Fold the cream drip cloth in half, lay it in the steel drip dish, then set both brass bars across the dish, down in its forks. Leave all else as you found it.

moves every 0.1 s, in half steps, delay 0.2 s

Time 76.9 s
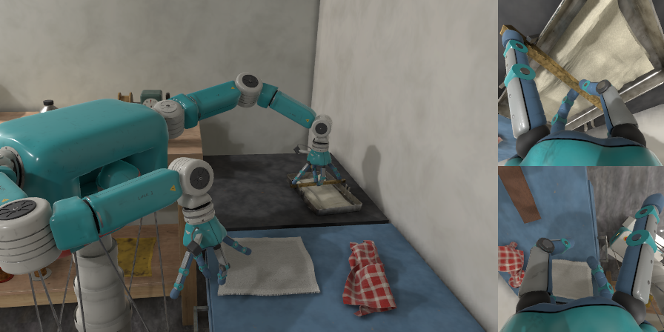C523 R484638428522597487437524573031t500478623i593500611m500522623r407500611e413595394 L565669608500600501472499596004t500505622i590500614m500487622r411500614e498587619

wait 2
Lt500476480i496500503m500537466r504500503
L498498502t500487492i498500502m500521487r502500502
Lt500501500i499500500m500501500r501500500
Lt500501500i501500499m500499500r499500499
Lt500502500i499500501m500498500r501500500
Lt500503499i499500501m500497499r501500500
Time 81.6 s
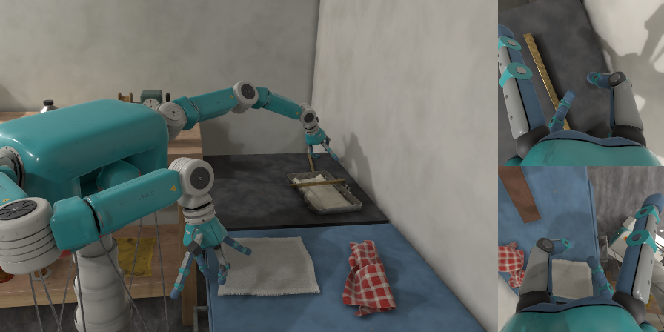C523 R484638428522597487437524573031t500478623i593500611m500522623r407500611e413595394 L579665672543585531575447540030t500521623i596500609m500478623r404500608e494596626

L500530504
L488516501
L474502497
L456498495
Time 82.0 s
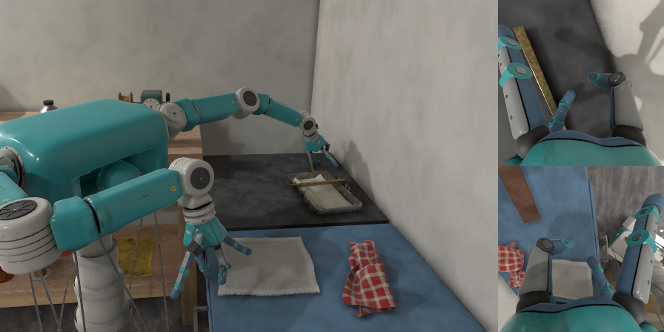C523 R484638428522597487436524573031t500478623i593500611m500522623r407500611e413595394 L580672673545584531574446540030t500521623i596500609m500478623r404500608e495601625

L444500494
L436504493m500492502
L434504493500500500500m500491502
L430504492m500489503
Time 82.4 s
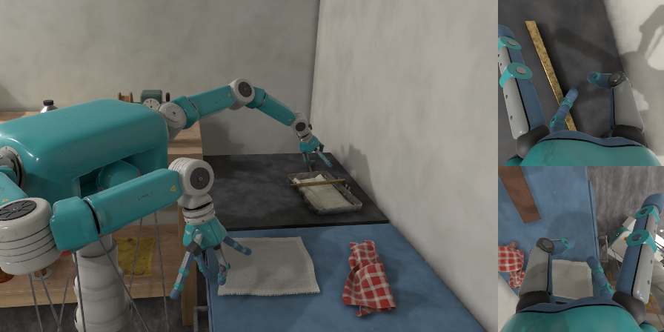C523 R484638428522597487437524573031t500478623i593500611m500522623r407500611e413595394 L570672672545584531574445540023t500521623i596500609m500484621r404500608e487589631

L431504490m500486505
L444498494m500495502
L458494495m500501500
L478476498500502504500m500503499
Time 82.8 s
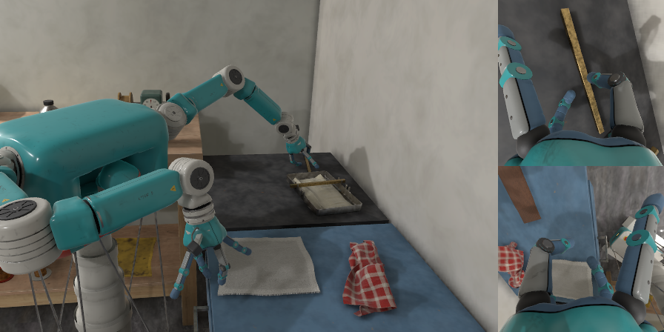C523 R484638428522597487437524573031t500478623i593500611m500522623r407500611e413595394 L556673670545584531574446540032t500521623i596500609m500476624r404500608e479581635

L492460499499506508500
L490462499496514516500
L484476498491524523500
L480484496486532533500
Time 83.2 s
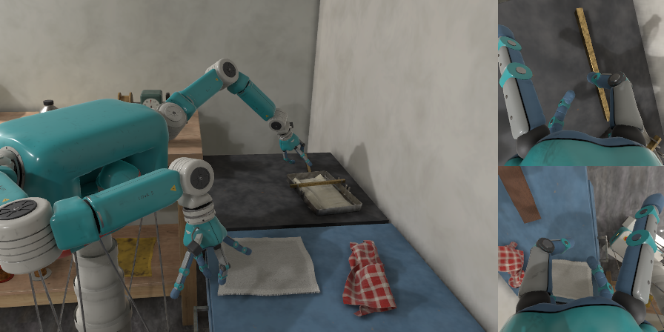C523 R484638428522597487437524573031t500478623i593500611m500522623r407500611e413595394 L552667669543586529577449538030t500521623i596500609m500478623r404500608e474577636

L477488493485542541500
L473490493483546544500
L475490493483544542500
L479492492486536535500
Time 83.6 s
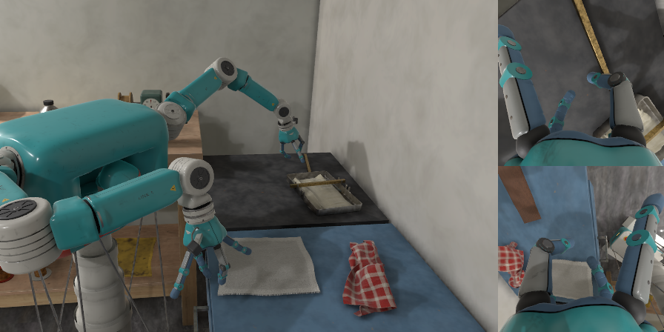C523 R484638428522597487437524573031t500478623i593500611m500522623r407500611e413595394 L548665668527595515592470524030t500521623i596500609m500478623r404500608e475578636

L483494494491528525500
L488494499494516515500
hold
L498498502500502502500
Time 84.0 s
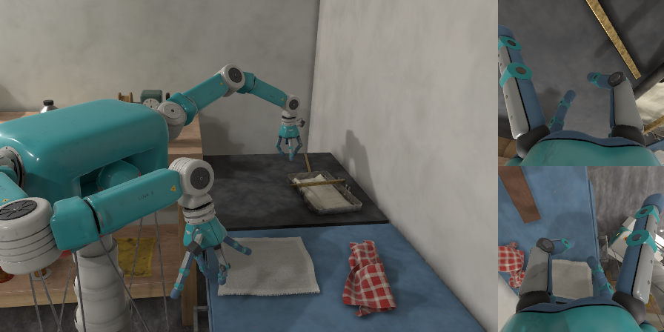C523 R484638428522597487437524573031t500478623i593500611m500522623r407500611e413595394 L543663666502600500600498498030t500521623i596500609m500478623r404500608e483584633

hold
hold
hold
hold
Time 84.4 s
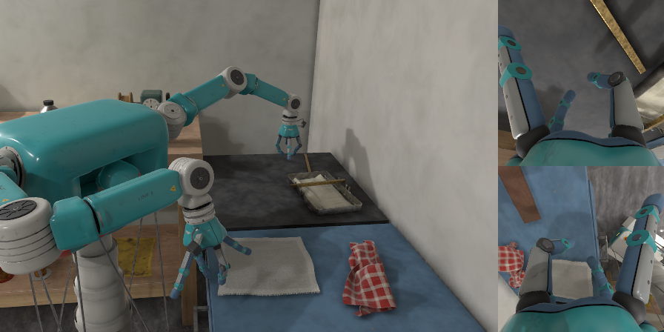C523 R484638428522597487437524573031t500478623i593500611m500522623r407500611e413595394 L542663667500600499600500496030t500521623i596500609m500478623r404500608e483584633

Lt500509500m500492500
Lt500517500m500484500
Lt500524500m500476500
Lt500526500m500473500
Lt500527500m500472500
Lt500527500m500471500
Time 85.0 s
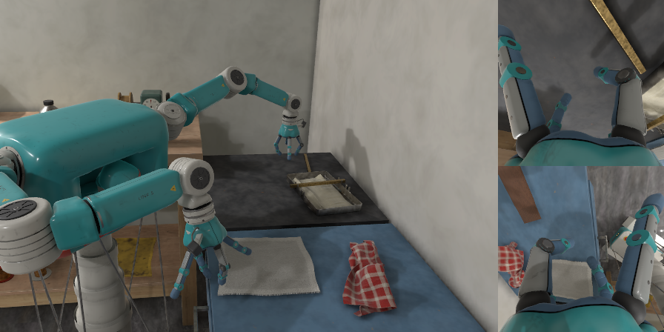C523 R484638428522597487437524573031t500478623i593500611m500522623r407500611e413595394 L542663667500600499600500496067t500541623i596500609m500461624r404500608e483584633

Lt500518500
Lm500489499
Lt500503499m500497499
Lt500501500
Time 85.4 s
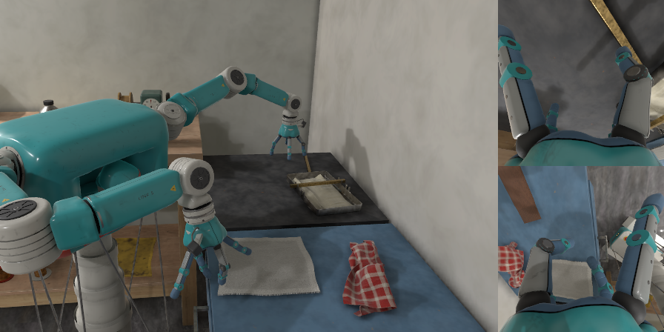C523 R484638428522597487437524573031t500478623i593500611m500522623r407500611e413595394 L542663667500600499600500496126t500571623i596500609m500429624r404500608e483584633

hold
L504502498502494500500
L512506497502486500500
L521512496502480500500
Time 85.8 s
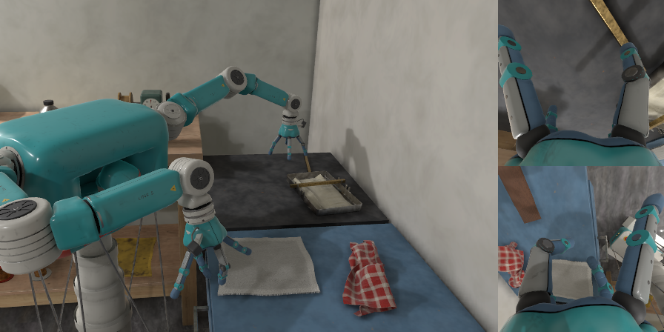C523 R484638428522597487437524573031t500478623i593500611m500522623r407500611e413595394 L542663667500600499600500497126t500573623i596500609m500427623r404500608e484584633

L525516497502474500500
L527518497504474500500
L527518497504474500500
L520522498502478500500
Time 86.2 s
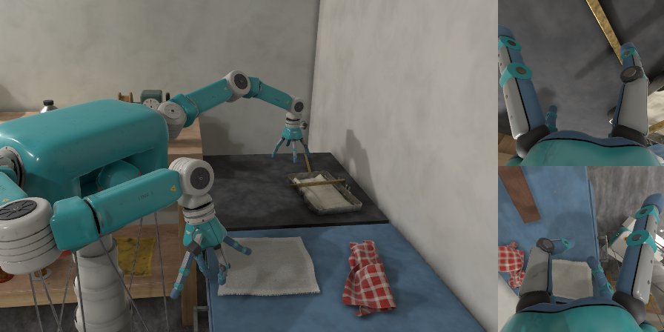C523 R484638428522597487437524573031t500478623i593500611m500522623r407500611e413595394 L546666666500600501599500510126t500573623i596500609m500427623r404500608e487588631

L514526500502484500500
L508528499
L502528500500498500500
L500518500
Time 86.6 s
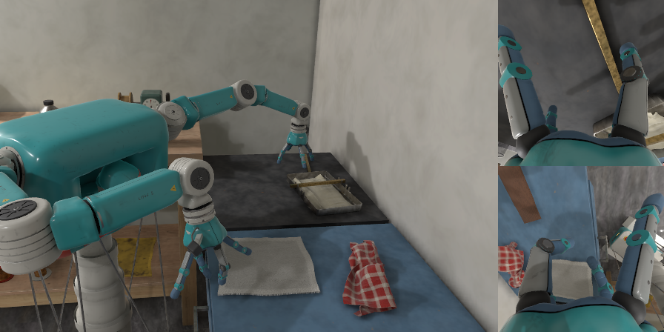C523 R484638428522597487437524573031t500478623i593500611m500522623r407500611e413595394 L551672665499600504596500527126t500573623i596500609m500427623r404500608e494597626

hold
L500498500500500500500
hold
hold
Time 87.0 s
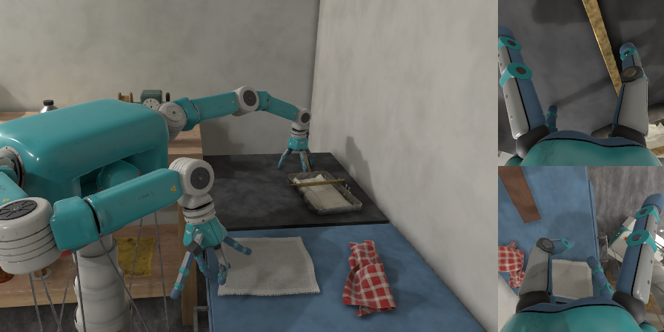C523 R484638428522597487437524573031t500478623i593500611m500522623r407500611e413595394 L552676665499600503596500527126t500573623i596500609m500427623r404500608e494599626

L488498501
L476498497
L464498496
L456498495
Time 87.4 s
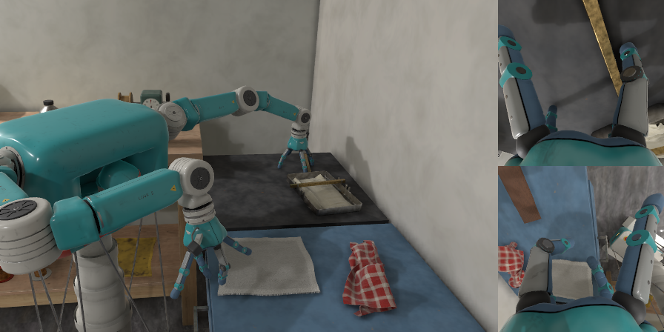C523 R484638428522597487437524573031t500478623i593500611m500522623r407500611e413595394 L550676665499600504596500527126t500573623i596500609m500427623r404500608e492596627

L448498494t500496501
L442500493t500492503
L440504493t500489505
L444506494t500488505
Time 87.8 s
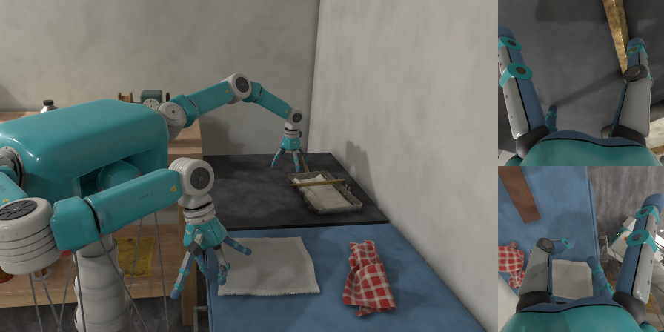C523 R484638428522597487437524573031t500478623i593500611m500522623r407500611e413595394 L542675664501600504596498527126t500580620i596500609m500427623r404500608e484585633

L452504495t500492503
L462496496t500500499
L484484500500502502500t500503499
L509472505500504500500t500498499m500503499
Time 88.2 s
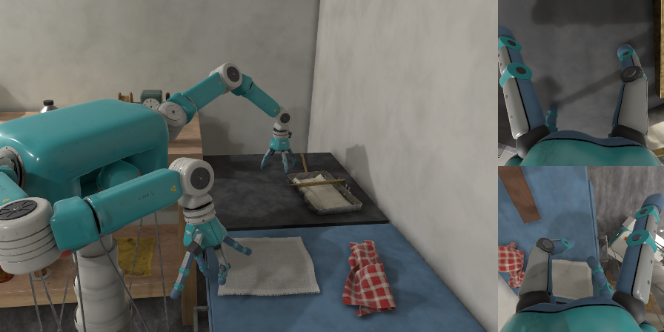C523 R484638428522597487436524573031t500478623i593500611m500522623r407500611e413595394 L531676663500600503596499527126t500569624i596500609m500429624r404500608e477580636

L521476506500508500500t500488500m500511500
L521486506498512500500m500511500
L519494506498514500500t500490500m500511500
L517496506498514500500t500494500m500511500
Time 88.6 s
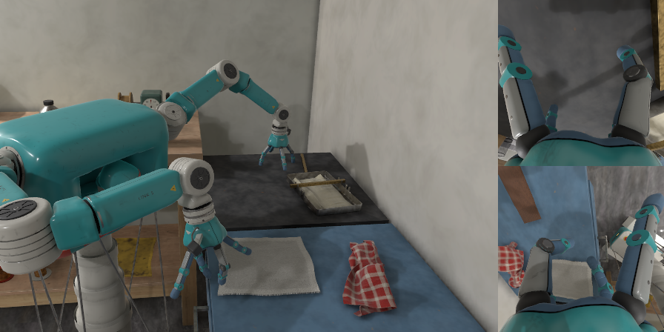C523 R484638428522597487437524573031t500478623i593500611m500522623r407500611e413595394 L533672663499600503597500523115t500563624i596500609m500435624r404500608e478580635

L517496506498514498500t500495500m500511500
L517498508498514500500t500495500m500511500
L517498508498512500500t500494500m500511500
L517498508500512500500t500493500m500511500
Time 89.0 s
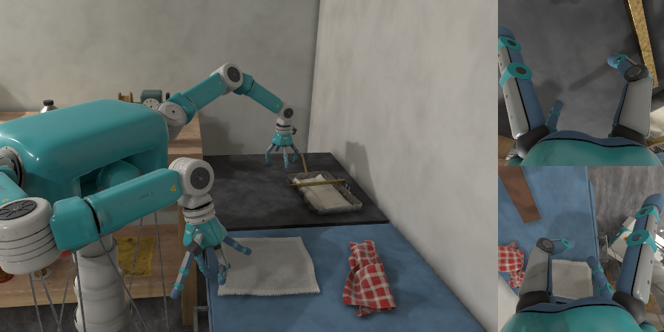C523 R484638428522597487437524573031t500478623i593500611m500522623r407500611e413595394 L537671665500600502599500513093t500555624i596500609m500448624r404500608e481583634

L515496508500514500500t500493500m500511500
L517496508498514500500t500492500m500512500
L517496508498512500500t500493500m500513500
L513498506498510498500t500491500m500513500
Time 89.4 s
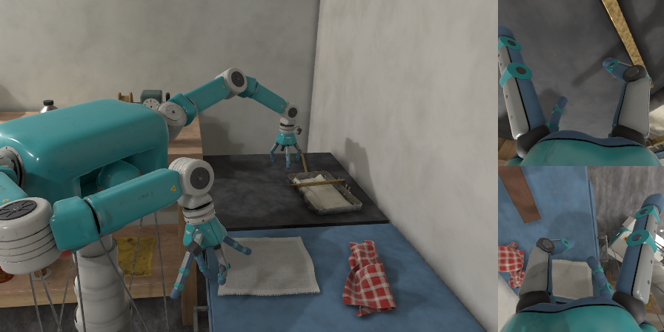C523 R484638428522597487437524573031t500478623i593500611m500522623r407500611e413595394 L540671666500600501600500504075t500547624i596500609m500459624r404500608e484585633

L508498503t500488499m500512499
Lt500487499m500506499
Lt500487500m500505500
Lt500495500m500502500
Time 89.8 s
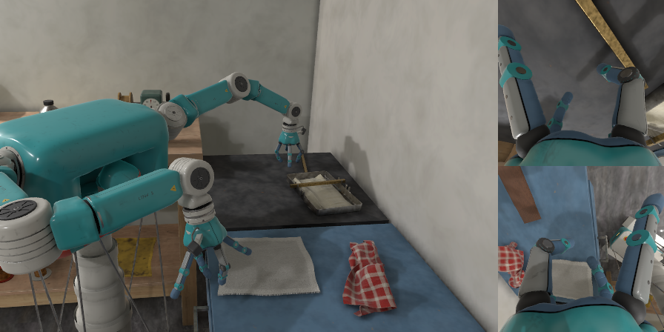C523 R484638428522597487437524573031t500478623i593500611m500522623r407500611e413595394 L543671667500600500600500497046t500534623i596500609m500475623r404500608e487589631

Lt500489496i499500501m500520492r503500502
Lt500497500i500500499m500501500r500500501
L498496502t500492498i499500500m500509496r501500501
L498496504t500486494i497500502m500515491r503500503
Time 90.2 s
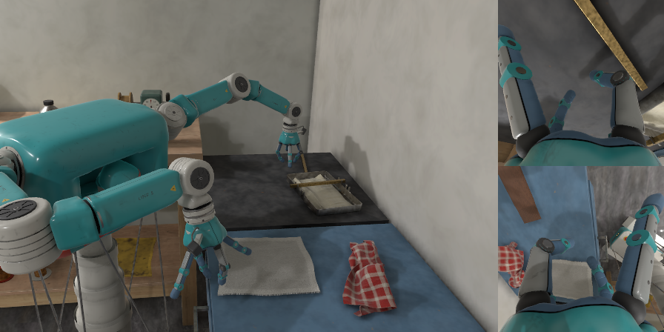C523 R484638428522597487437524573031t500478623i593500611m500522623r407500611e413595394 L543671667500600500600500497030t500524622i596500609m500481622r404500609e487589631

Lt500501501i503500497m500493502r499500499
Li503500497
Li504500497
hold
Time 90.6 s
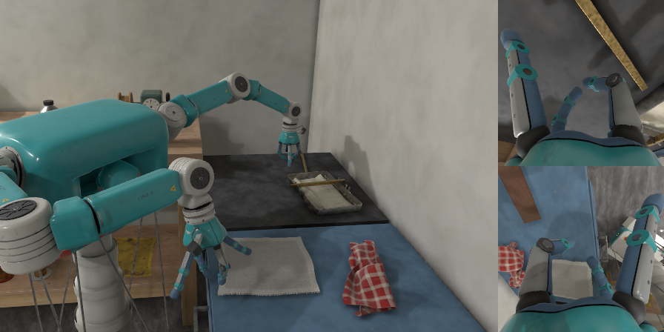C523 R484638428522597487437524573031t500478623i593500611m500522623r407500611e413595394 L543671668500600500600500497014t500516620i592500612m500489619r406500610e487589632

hold
R498494500e500504500 L500496500i503500497e500502498
Re502508500 Le498506498
Re502512500 L498496500i503500497e494510501
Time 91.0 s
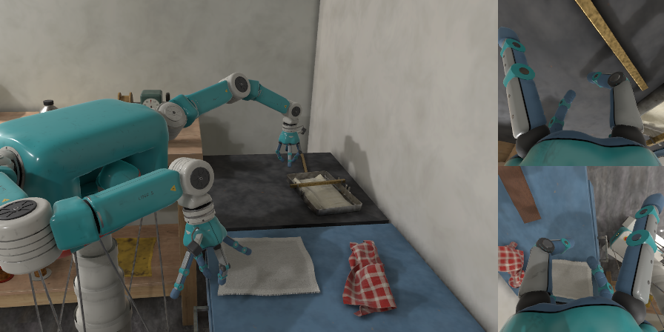C523 R484638428522597487437524573031t500478623i593500611m500522623r407500611e413595394 L543671668500600500600500497030t500522623i594500611m500478623r404500608e487589631

R500496502e504514500 Li502500498e492514503
Re504518500 Le490518503
Re504520500 Le490522503
Re504520498 Li502500498e490522503
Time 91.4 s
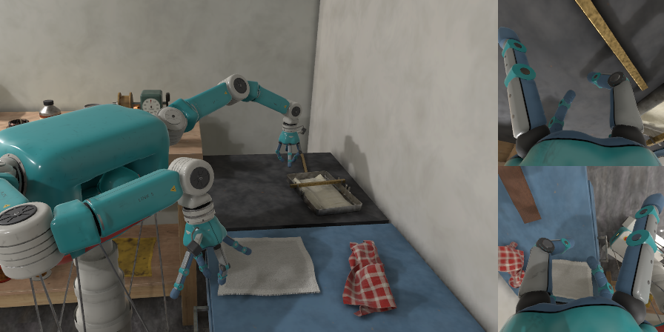C523 R484638428522597487436524573031t500478623i593500611m500522623r407500611e414598394 L543671668500600500600500497030t500522623i593500611m500478623r404500608e485592632

Re504518500 Le492522501
R498498500e504518500 Li502500498e494520501
Re504516500 Li502500498e496518502
R500498500e504510500 L498500502i502500498e498514500
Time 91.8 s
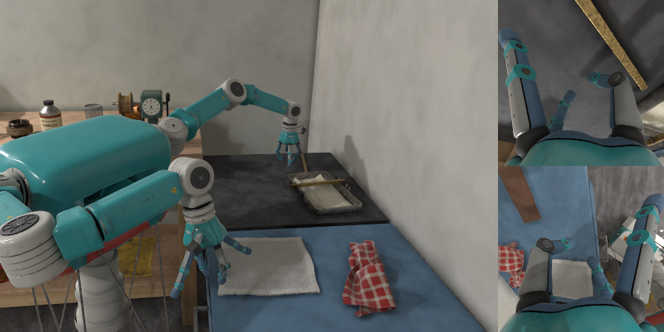C523 R484638428522597487436524573031t500478623i593500611m500522623r407500611e415603394 L543671667500600500600500497030t500522623i592500612m500478623r404500608e483596632

Re502506500 Li502500498
hold
hold
L500498500i504500497
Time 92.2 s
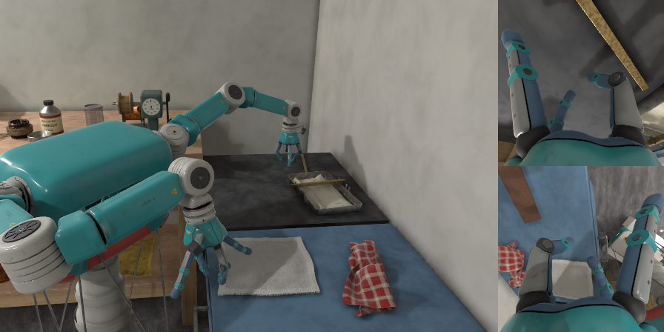C523 R484638428522597487437524573031t500478623i593500611m500522623r407500611e415604394 L543671668500600500600500497030t500522623i590500614m500478623r404500608e482598632

hold
hold
L518496500500500496500t500498499i504500496m500502499
L538494500501502492500t500493497i502500498m500510496r502500502
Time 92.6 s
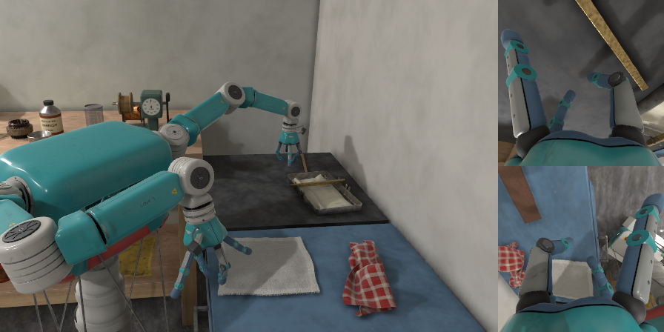C523 R484638428522597487437524573031t500478623i593500611m500522623r407500611e415604394 L543671667500600500600500497030t500522623i593500612m500478623r404500608e482598632

L557492498499502488500t500498499i502500498m500503499r500500501
L564494499500500486500t500493498i501500499m500510496r502500502
L554504500499500488500t500502502i503500497m500497502r499500500
L538514502499500492500t500498500i502500498m500504499r501500500
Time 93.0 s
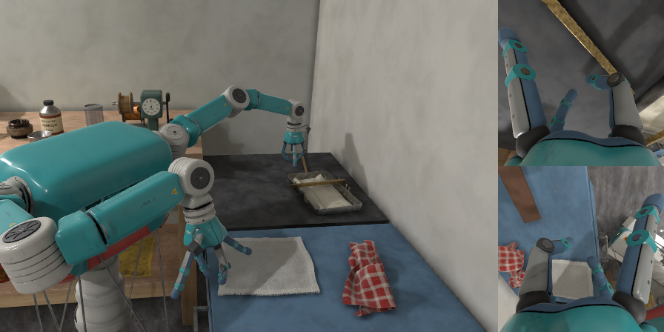C523 R484638428522597487437524573031t500478623i593500611m500522623r407500611e415604394 L551670667506600500600494496020t500517621i593500611m500484621r404500609e487602630

L520522502t500504502m500494503r498500498
L508526501500500498500i502500498
L502516502500500498500i502500498
L500504502i502500498m500498501
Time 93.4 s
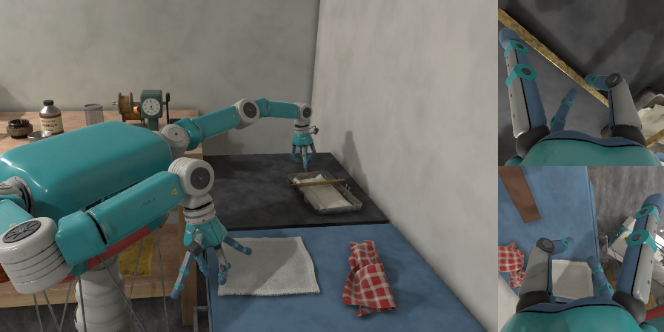C523 R484638428522597487437524573031t500478623i593500611m500522623r407500611e415604394 L560674667512599500599488496021t500518622i592500612m500484622r405500609e496612624

hold
Lm500498501
Lt500496500i506500495m500502501
Lt500495500m500503501
L498502500t500495500
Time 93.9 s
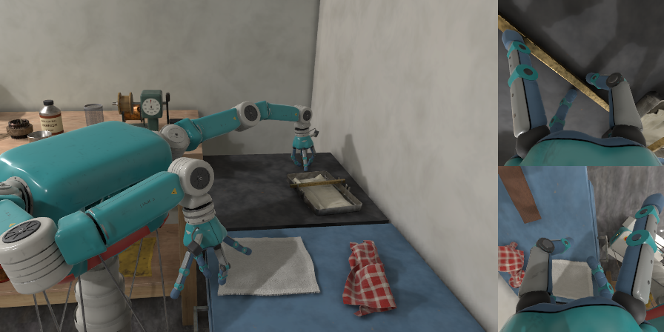C523 R484638428522597487437524573031t500478623i593500611m500522623r407500611e415604394 L560675667512599500599488496024t500519623i591500613m500482622r403500608e496613624

L500504500t500495500m500505500
L502506500t500495500m500505500
Lt500495500m500505500
Lt500501500m500504501
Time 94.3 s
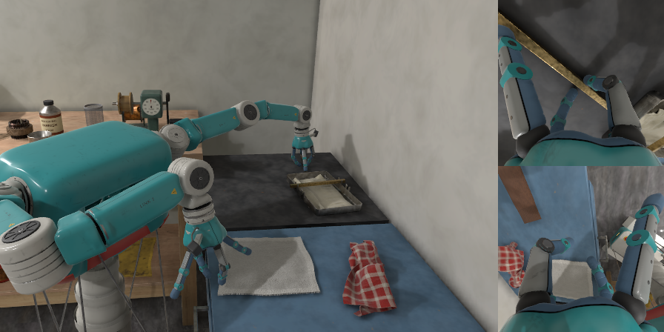C523 R484638428522597487437524573031t500478623i593500611m500522623r407500611e415604394 L560675668512599500599488497015t500513623i596500609m500485623r403500608e496613624

Lm500504500
Lt500501499m500505500
Lm500505500
Lm500505500
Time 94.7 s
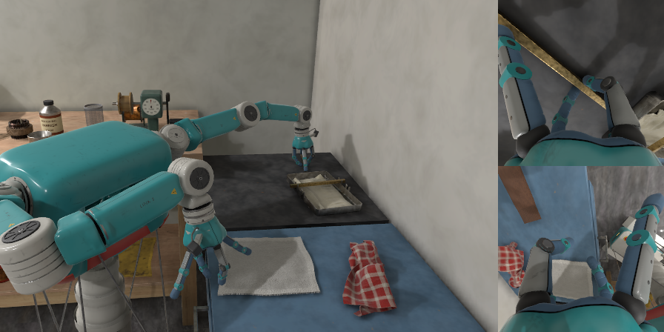C523 R484638428522597487437524573031t500478623i593500611m500522623r407500611e415604394 L560675668512599500599488496011t500514624i596500608m500489623r403500608e496613624

Lt500488494i499500501m500515491r502500502
Lt500477485i496500503m500528476r505500504
Lt500471477i494500505m500536462r505500504
Li495500504m500535464r505500504
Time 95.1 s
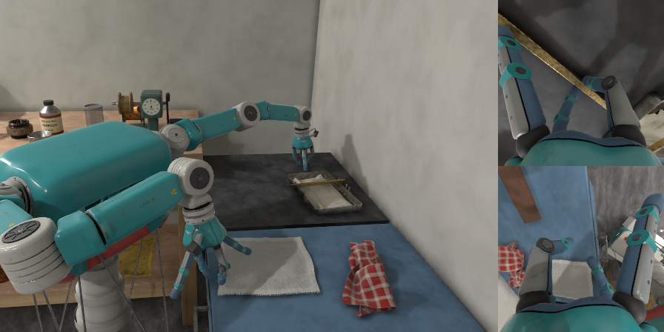C523 R484638428522597487437524573031t500478623i593500611m500522623r407500611e415604394 L560675668512599500599488496006t500511622i595500610m500492622r405500610e496613624

Lt500473479i495500504m500535465r505500504
Li495500504r505500504
Li495500504r506500504
hold
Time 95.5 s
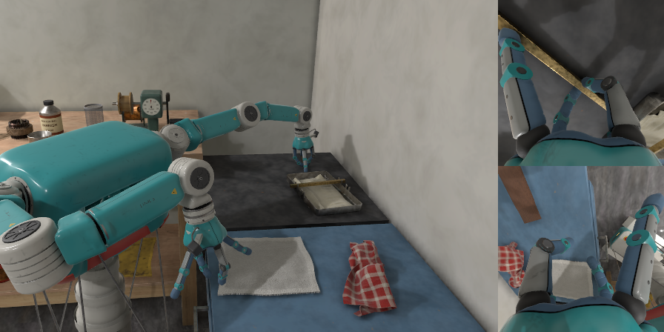C523 R484638428522597487437524573031t500478623i593500611m500522623r407500611e415604394 L560676668513599500599487496004t500511622i592500612m500493621r409500613e496613624

hold
L494476497i493500505r506500504
L489452493500502500500
L488434479500508500500
L491434457500518500500
